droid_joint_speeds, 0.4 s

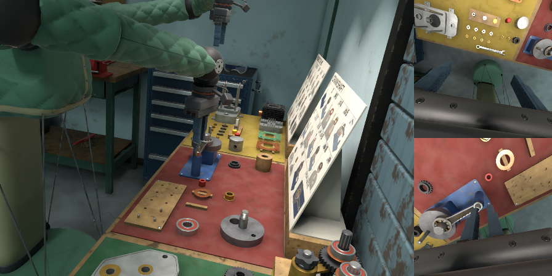R joints 104 52 -110 118 -87 78 -96, 677 -219 132, 0 0 -100, -32 -95 0, 16. L joints 108 54 -87 119 -73 100 -113, 634 225 363, 0 0 -100, 0 -100 0, 110. Torso joints 684. Base. Camera 847 -1135 475, -15 93 -35, 97 20 11

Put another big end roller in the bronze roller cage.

[-0.04, 0.46, -0.12, 0.05, -0.16, -0.03, -0.37, 0.86, 0.00, 0.00, 0.00, 0.00, 0.00, 0.00, 0.00, 0.00, 0.002, 0.000, 0.000, 0.002]
